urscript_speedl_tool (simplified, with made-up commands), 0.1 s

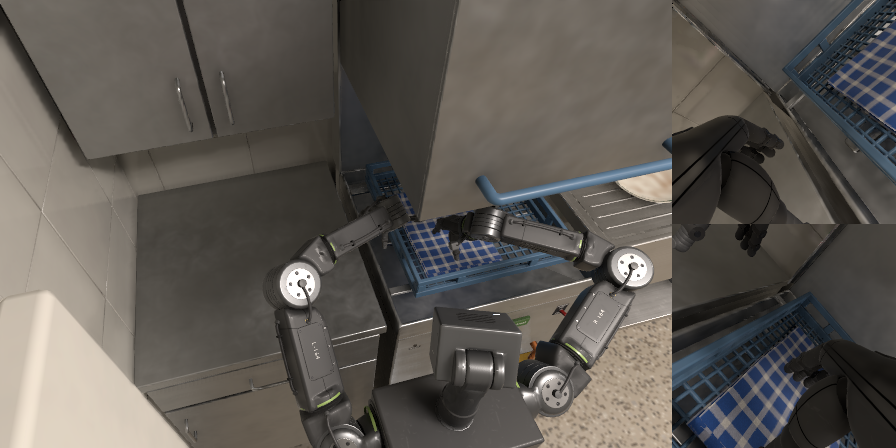R 279 990 770, 0 100 0, -42 0 91, 81, tips 13 -10 103, 18 89 104, 3 90 105, -11 90 102, -24 88 86. L 99 966 796, 0 100 0, 25 0 -97, 81, tips 13 10 103, 18 -89 104, 3 -90 105, -11 -90 102, -24 -88 86. Camera 1188, -1 76 65, 100 1 0

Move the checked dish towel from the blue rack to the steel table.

right: speedl(in_tool([0.000, 0.000, 0.077, 0.00, 0.00, 0.00]), a=5)
right: rq_move(0)
right: set_thumb([0.000, 0.000, 0.000])
right: set_index([0.000, 0.000, 0.000])
right: set_middle([0.000, 0.000, 0.000])
right: set_ring([0.000, 0.000, 0.000])
right: set_little([0.000, 0.000, 0.000])
left: speedl(in_tool([0.000, 0.000, 0.080, 0.00, 0.00, 0.00]), a=5)
left: rq_move(0)
left: set_thumb([0.000, 0.000, 0.000])
left: set_index([0.000, 0.000, 0.000])
left: set_middle([0.000, 0.000, 0.000])
left: set_ring([0.000, 0.000, 0.000])
left: set_little([0.000, 0.000, 0.000])
